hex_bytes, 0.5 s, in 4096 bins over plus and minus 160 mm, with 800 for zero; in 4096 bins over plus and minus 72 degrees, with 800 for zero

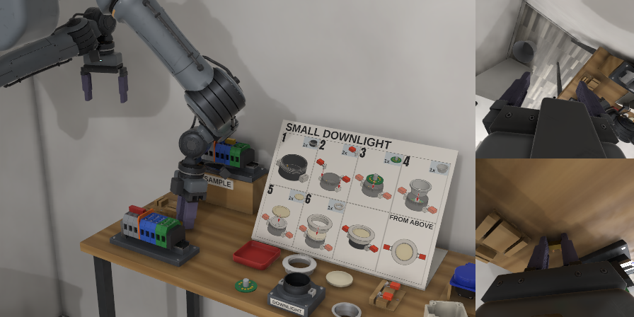R -134 692 1359, -15 98 -10, 52 0 -86, 27. L -367 439 1623, 0 100 0, 98 0 -20, 94. Base. Camera 707, 0 36 93, 100 0 0

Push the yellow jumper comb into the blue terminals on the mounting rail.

7B980D72984E8047F3FDF800800800800800800000800800800
